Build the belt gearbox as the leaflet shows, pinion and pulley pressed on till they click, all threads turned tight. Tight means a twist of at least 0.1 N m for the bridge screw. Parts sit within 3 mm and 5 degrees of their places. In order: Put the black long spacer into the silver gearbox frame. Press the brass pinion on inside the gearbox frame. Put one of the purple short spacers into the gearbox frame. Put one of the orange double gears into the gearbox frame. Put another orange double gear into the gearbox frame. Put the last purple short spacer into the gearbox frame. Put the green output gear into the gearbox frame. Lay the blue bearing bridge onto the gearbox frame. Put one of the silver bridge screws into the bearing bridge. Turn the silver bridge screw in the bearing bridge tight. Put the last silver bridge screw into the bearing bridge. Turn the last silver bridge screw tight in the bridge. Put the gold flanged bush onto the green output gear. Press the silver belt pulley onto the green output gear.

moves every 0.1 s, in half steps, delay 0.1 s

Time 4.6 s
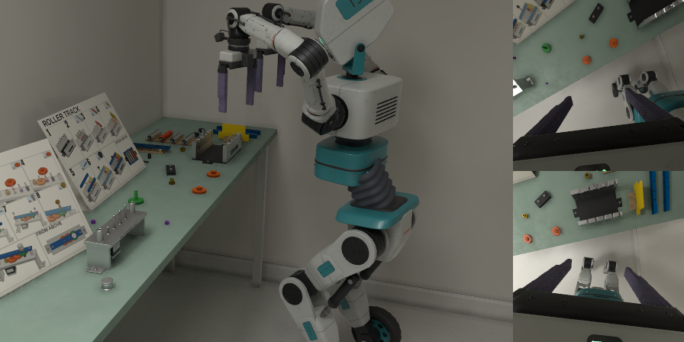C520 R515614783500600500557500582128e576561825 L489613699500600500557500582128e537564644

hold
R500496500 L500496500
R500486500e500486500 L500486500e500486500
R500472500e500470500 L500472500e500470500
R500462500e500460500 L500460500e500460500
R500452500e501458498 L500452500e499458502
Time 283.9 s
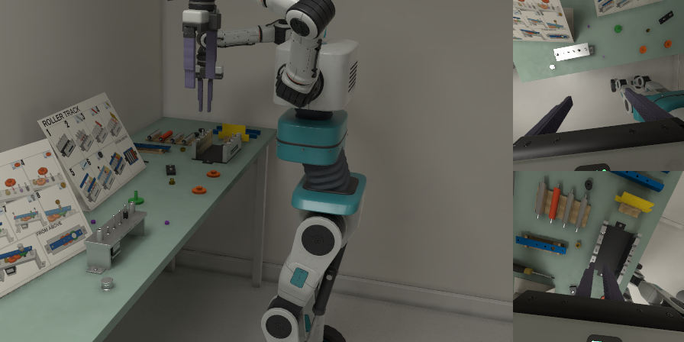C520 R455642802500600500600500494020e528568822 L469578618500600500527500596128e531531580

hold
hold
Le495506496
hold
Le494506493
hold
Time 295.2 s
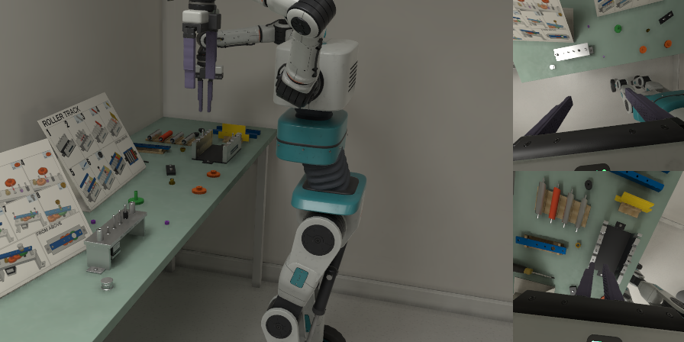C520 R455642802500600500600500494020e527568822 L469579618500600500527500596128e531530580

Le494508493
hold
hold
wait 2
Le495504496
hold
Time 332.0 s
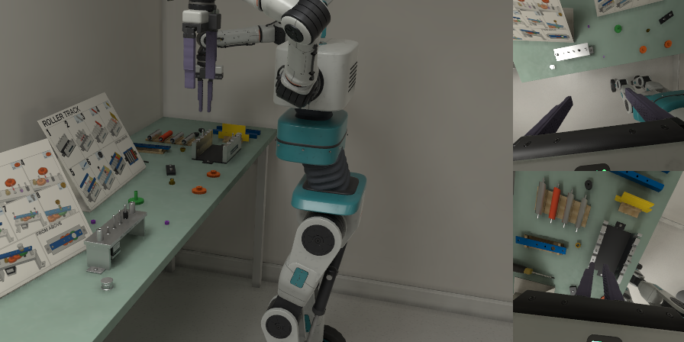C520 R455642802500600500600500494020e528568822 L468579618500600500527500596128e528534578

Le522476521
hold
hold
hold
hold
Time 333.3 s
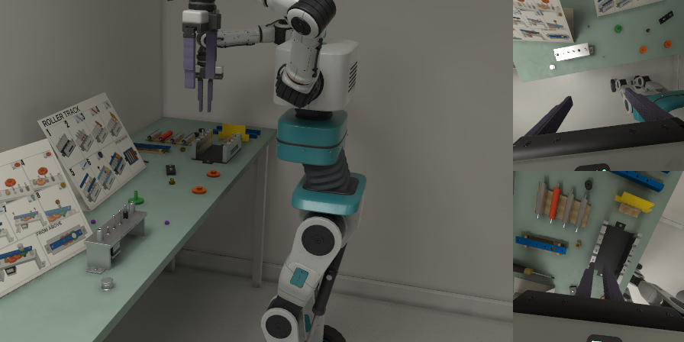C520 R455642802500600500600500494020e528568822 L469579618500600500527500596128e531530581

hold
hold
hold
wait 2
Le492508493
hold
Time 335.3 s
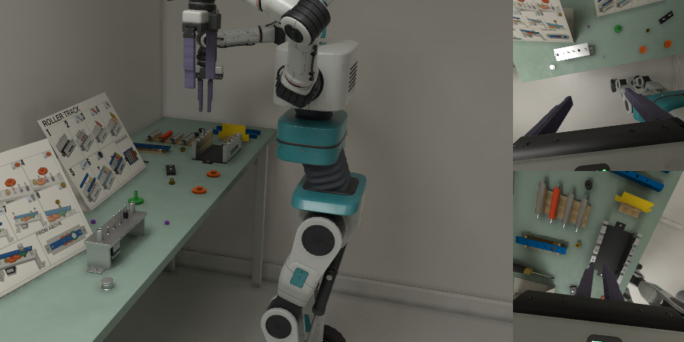C520 R455642802500600500600500494020e528568822 L469579618500600500527500596128e528534578

hold
hold
Le513484511
Le525470525
Le524474522
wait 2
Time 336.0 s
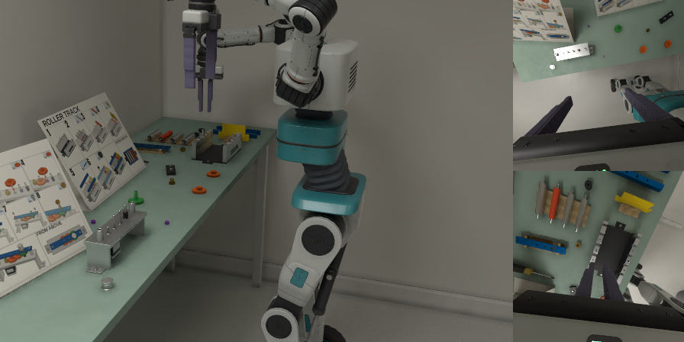C520 R455642802500600500600500494020e527568822 L469578618500600500527500596128e532530581

hold
hold
hold
Le494508493
hold
hold
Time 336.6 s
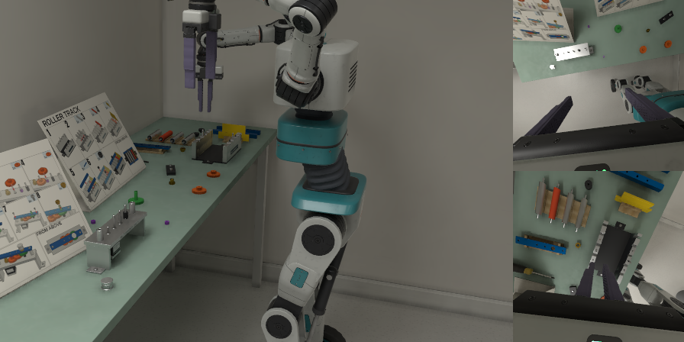C520 R455643802500600500600500494020e527568822 L469579618500600500527500596128e531530581

hold
hold
hold
Le492508493
hold
hold
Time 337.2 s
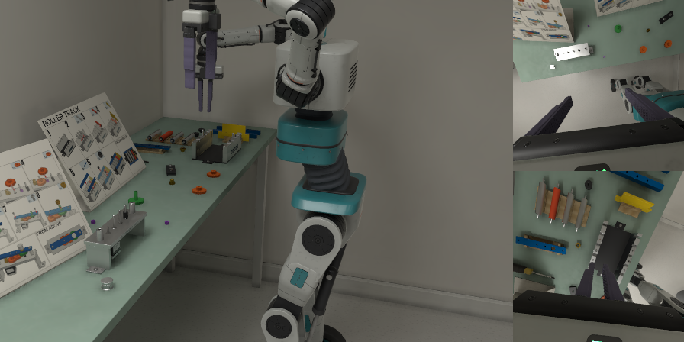C520 R455642802500600500600500494020e528568822 L469578618500600500527500596128e531531580

hold
hold
Le495504496
hold
Le493506495
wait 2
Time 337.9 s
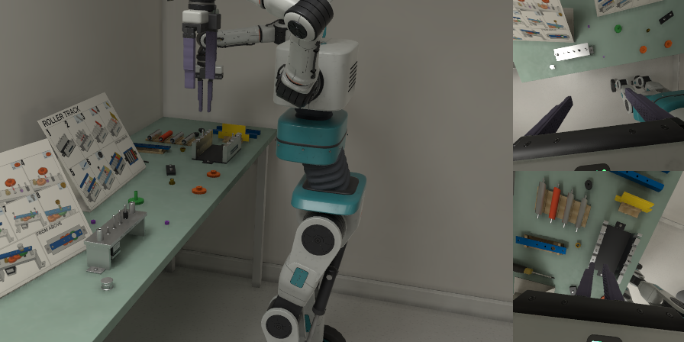C520 R455642802500600500600500494020e527568822 L468579618500600500527500596128e529532579

hold
hold
Le495506496
hold
hold
hold
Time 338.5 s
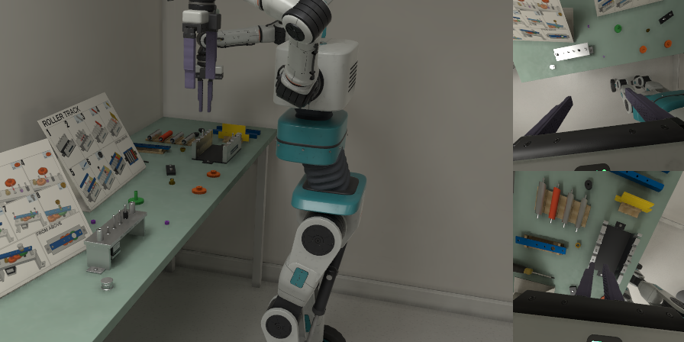C520 R455642802500600500600500494020e528568822 L469579618500600500527500596128e529533578

hold
Le495504496
hold
hold
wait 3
Le513486511
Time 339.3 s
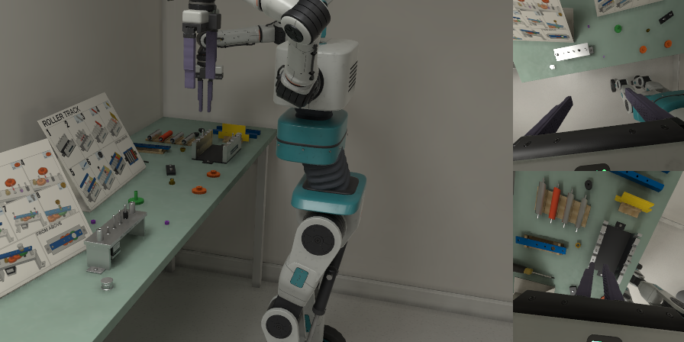C520 R455642802500600500600500494020e527568822 L469579618500600500527500596128e528534577

Le525472525
Le523474524
hold
hold
hold
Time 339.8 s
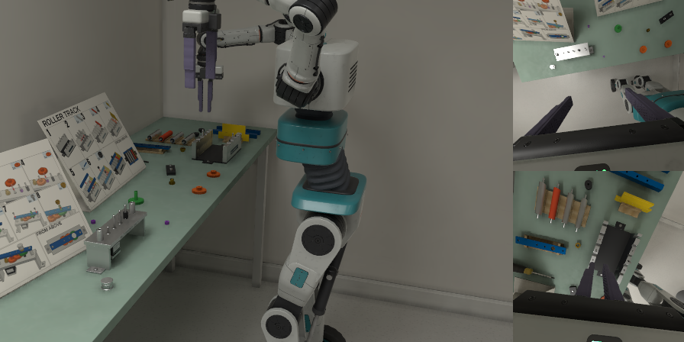C520 R455642802500600500600500494020e528568822 L469578618500600500527500596128e532529582

hold
hold
hold
Le496506494
hold
hold
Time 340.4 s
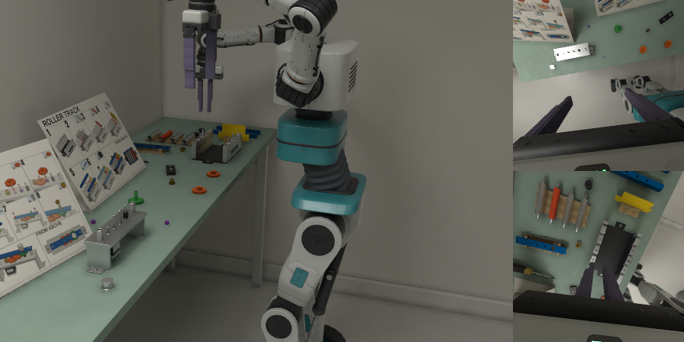C520 R455642802500600500600500494020e528568822 L468579618500600500527500596128e532530581

hold
Le494506493
hold
Le494508493
hold
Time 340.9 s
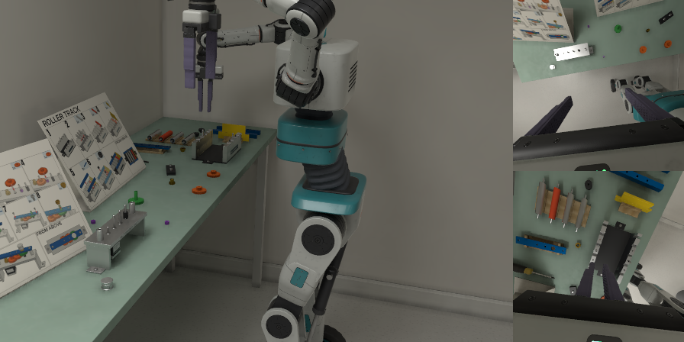C520 R455642802500600500600500494020e527568822 L469579618500600500527500596128e531531580

hold
hold
hold
Le495506496
hold
hold
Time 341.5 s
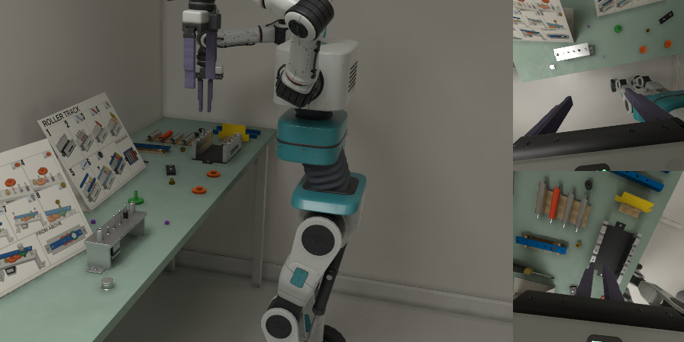C520 R455642802500600500600500494020e528568822 L469579618500600500527500596128e530532579

hold
hold
hold
Le492508493
hold
hold
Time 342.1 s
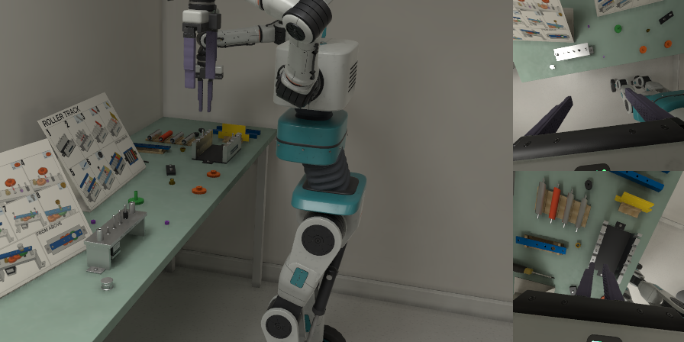C520 R455642802500600500600500494020e528568822 L469579618500600500527500596128e529533578

hold
hold
hold
Le493506495
hold
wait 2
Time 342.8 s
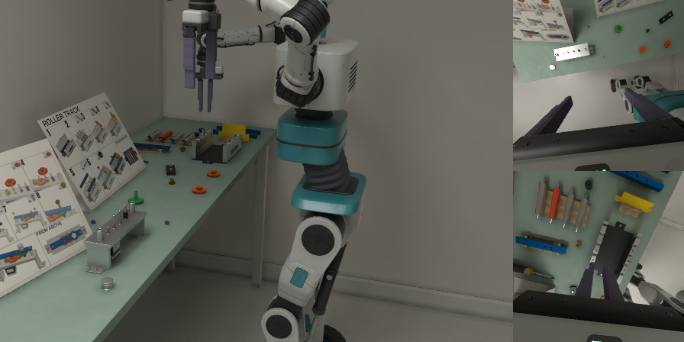C520 R455642802500600500600500494020e527568822 L468578618500600500527500596128e528534577

hold
Le508492507
Le519478518
Le525470525
hold
Le508492507
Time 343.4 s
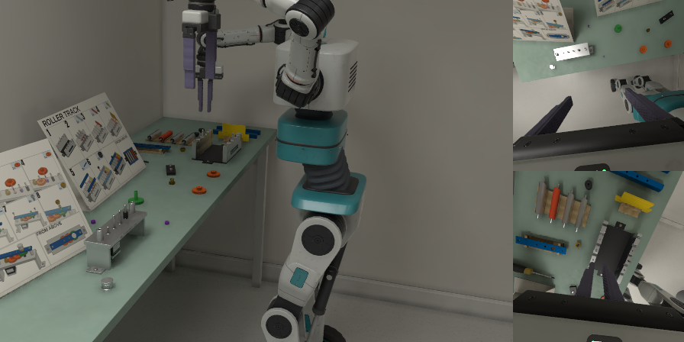C520 R455642802500600500600500494020e527568822 L468579618500600500527500596128e531530581

hold
hold
hold
hold
Le496506494
hold
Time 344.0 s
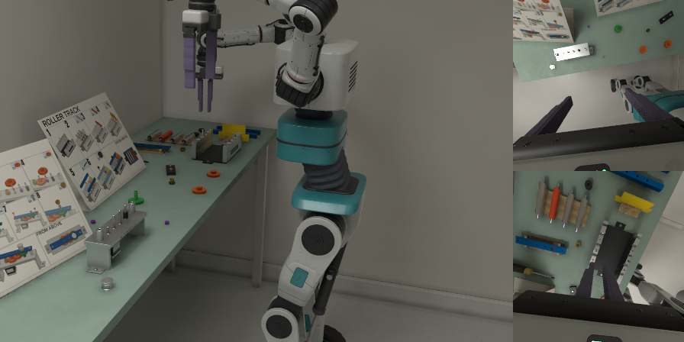C520 R455642802500600500600500494020e527568822 L469579618500600500527500596128e532529581

hold
Le495506496
hold
Le492508493
hold
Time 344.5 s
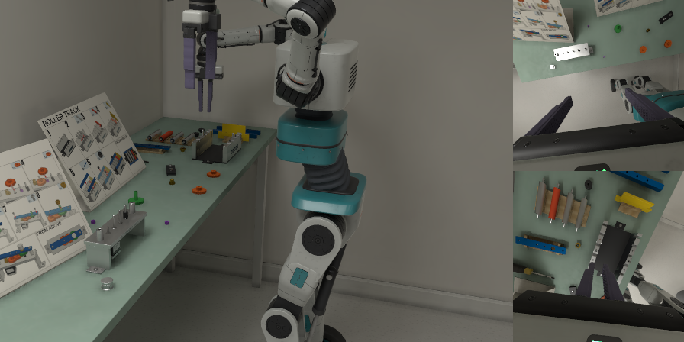C520 R455643802500600500600500494020e528568822 L468579618500600500527500596128e531531580

hold
hold
hold
hold
Le494508493
hold
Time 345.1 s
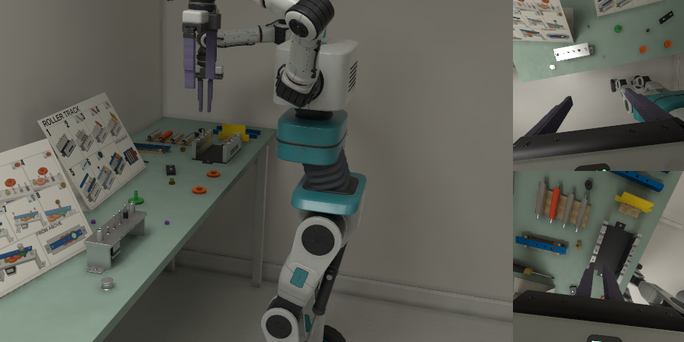C520 R455642802500600500600500494020e527568822 L469579618500600500527500596128e530531579

hold
hold
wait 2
Le493506495
hold
hold
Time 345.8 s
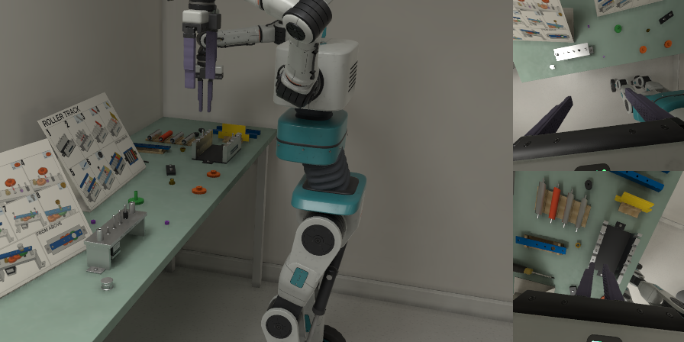C520 R455642802500600500600500494020e527568822 L469579618500600500527500596128e529533578

hold
hold
hold
Le493508495
hold
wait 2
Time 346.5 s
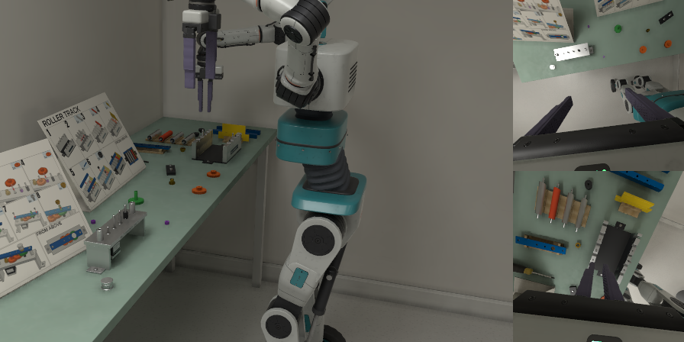C520 R455642802500600500600500494020e528568822 L468579618500600500527500596128e528534577

hold
hold
Le511486511
Le524472522
Le525472525
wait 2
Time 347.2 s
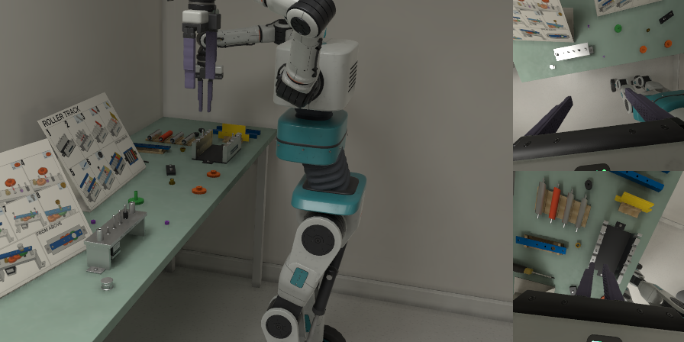C520 R455642802500600500600500494020e527568822 L469579618500600500527500596128e531530581

hold
hold
hold
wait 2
Le494506493
hold
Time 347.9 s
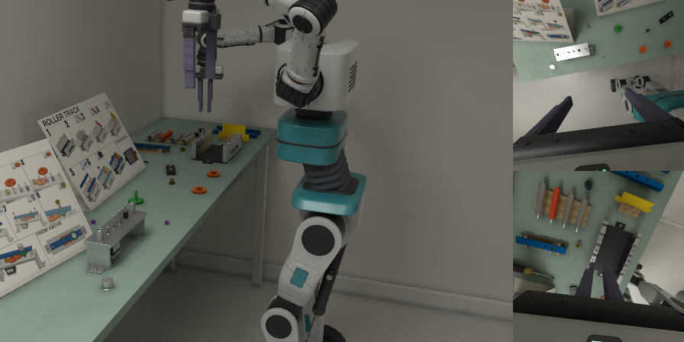C520 R455642802500600500600500494020e528568822 L468579618500600500527500596128e532530581

hold
hold
hold
hold
Le494506493
hold
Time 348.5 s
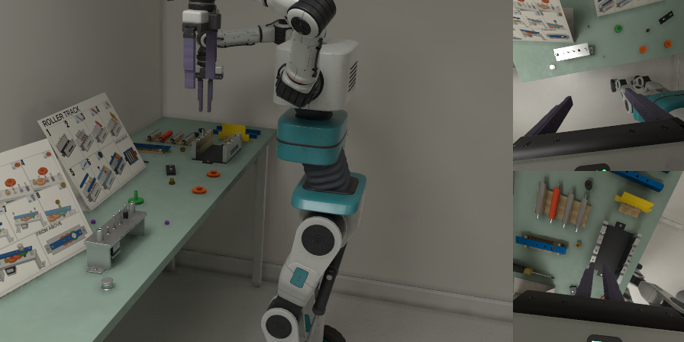C520 R455642802500600500600500494020e527568822 L469579618500600500527500596128e531530580

hold
hold
hold
Le493508495
hold
hold
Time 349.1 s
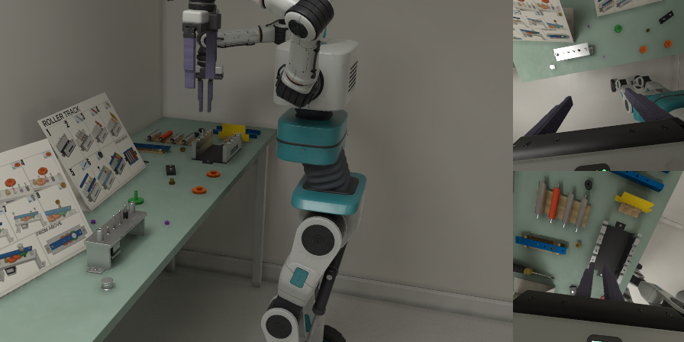C520 R455643802500600500600500494020e527568822 L468579618500600500527500596128e530532579

hold
hold
Le493506495
hold
hold
hold
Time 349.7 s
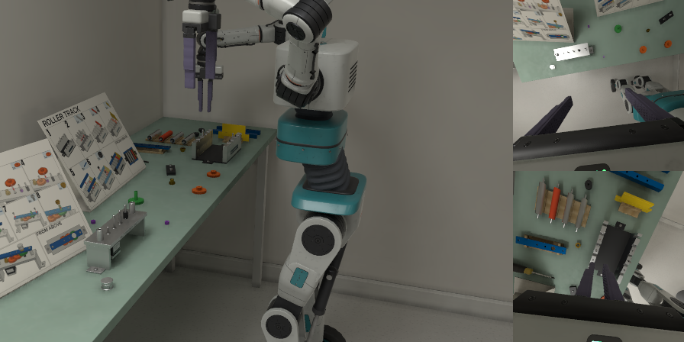C520 R455642802500600500600500494020e528568822 L468579618500600500527500596128e529533578

hold
Le494508493
hold
hold
hold
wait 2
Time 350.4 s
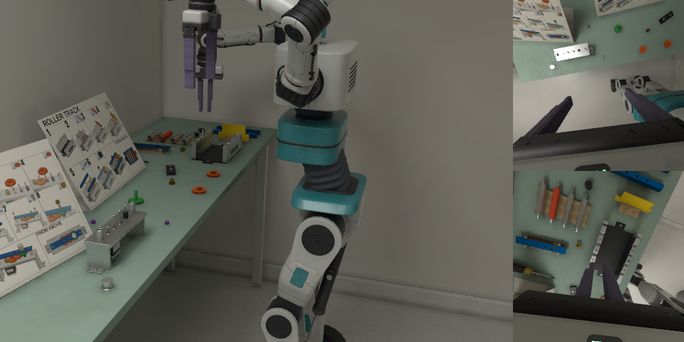C520 R455642802500600500600500494020e527568822 L469579618500600500527500596128e528534577

Le514482514
Le527470525
Le522476521
hold
hold
